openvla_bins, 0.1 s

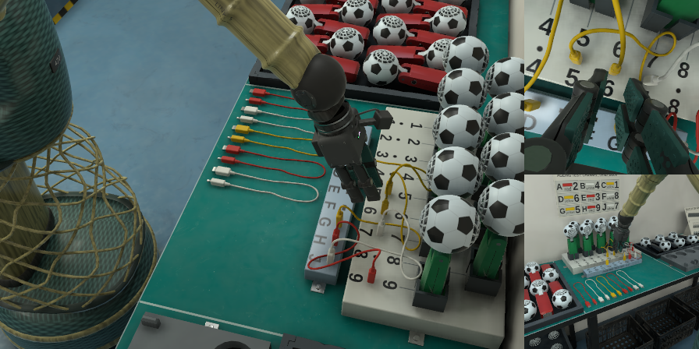R 180 21 1043, 41 70 58, -27 70 -66, 21. Camera 889, -5 -69 -73

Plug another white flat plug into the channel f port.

118 116 123 131 119 136 73
